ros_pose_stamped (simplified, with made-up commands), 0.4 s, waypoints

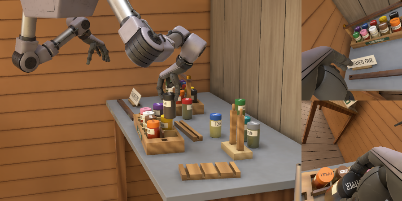R 263 -301 200, 0 0 -100, -16 99 0, 40, tips 15 17 124, 23 73 126, 5 72 125, -12 43 56, -28 40 51. L 385 300 266, 0 0 -100, -100 0 0, 96, tips 15 12 123, 26 -105 124, 5 -106 125, -16 -106 122, -40 -102 103. Base. Camera -903 -1430 588, 67 71 -24, 72 -69 -3
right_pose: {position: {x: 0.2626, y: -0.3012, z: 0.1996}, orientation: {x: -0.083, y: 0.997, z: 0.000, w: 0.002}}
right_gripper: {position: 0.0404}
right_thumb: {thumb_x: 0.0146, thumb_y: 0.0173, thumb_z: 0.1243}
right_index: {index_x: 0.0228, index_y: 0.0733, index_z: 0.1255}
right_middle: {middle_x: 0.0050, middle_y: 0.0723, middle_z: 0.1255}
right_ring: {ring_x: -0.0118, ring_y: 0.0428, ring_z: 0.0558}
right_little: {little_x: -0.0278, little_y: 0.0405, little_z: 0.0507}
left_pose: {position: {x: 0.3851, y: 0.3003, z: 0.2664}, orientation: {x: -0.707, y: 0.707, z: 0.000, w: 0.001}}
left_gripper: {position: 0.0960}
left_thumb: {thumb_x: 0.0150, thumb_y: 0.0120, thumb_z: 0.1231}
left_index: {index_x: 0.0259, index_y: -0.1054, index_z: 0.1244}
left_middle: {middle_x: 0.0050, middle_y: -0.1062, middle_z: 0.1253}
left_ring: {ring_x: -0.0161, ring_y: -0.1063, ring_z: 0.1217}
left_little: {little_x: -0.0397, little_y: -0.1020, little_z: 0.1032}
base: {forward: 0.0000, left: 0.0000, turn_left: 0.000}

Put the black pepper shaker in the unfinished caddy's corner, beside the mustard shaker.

right_pose: {position: {x: 0.2626, y: -0.3012, z: 0.1396}, orientation: {x: -0.082, y: 0.997, z: 0.001, w: 0.002}}
right_gripper: {position: 0.0259}
right_thumb: {thumb_x: 0.0167, thumb_y: 0.0413, thumb_z: 0.1191}
right_index: {index_x: 0.0219, index_y: 0.0618, index_z: 0.1233}
right_middle: {middle_x: 0.0050, middle_y: 0.0607, middle_z: 0.1222}
right_ring: {ring_x: -0.0117, ring_y: 0.0429, ring_z: 0.0557}
right_little: {little_x: -0.0274, little_y: 0.0397, little_z: 0.0513}
left_pose: {position: {x: 0.3855, y: 0.2999, z: 0.2662}, orientation: {x: -0.707, y: 0.707, z: 0.000, w: 0.001}}
left_thumb: {thumb_x: 0.0150, thumb_y: 0.0119, thumb_z: 0.1231}
base: {forward: 0.0000, left: 0.0001, turn_left: 0.000}
